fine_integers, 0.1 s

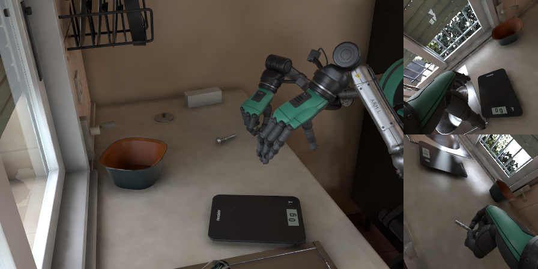R 524 -284 955, -1 0 -100, 88 48 -1, 0, tips 18 37 106, 19 54 108, 7 45 65, -10 43 57, -22 42 51. L 585 74 1112, 0 0 -100, -100 0 0, 96, tips 15 12 123, 21 -106 124, 4 -106 125, -13 -107 122, -28 -104 102. Camera 902 776 1557, -16 -87 -47, -98 21 -5
52367,-28359,95515,-15983,-26943,158,0,1796,3685,10598,1879,5409,10779,666,4500,6450,-1041,4276,5701,-2201,4168,5147,58450,7397,111152,-22229,22194,7,9600,1512,1198,12309,2107,-10566,12423,399,-10620,12530,-1252,-10689,12154,-2808,-10443,10218

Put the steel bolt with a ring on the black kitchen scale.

54539,-21894,95632,-16705,-26516,24,7,1876,4415,10230,2038,4676,10325,665,4492,6372,-982,4338,5577,-2166,4129,5153,58445,7422,111164,-22234,22199,-3,9600,1512,1198,12309,2107,-10566,12423,399,-10620,12529,-1252,-10689,12154,-2808,-10443,10218
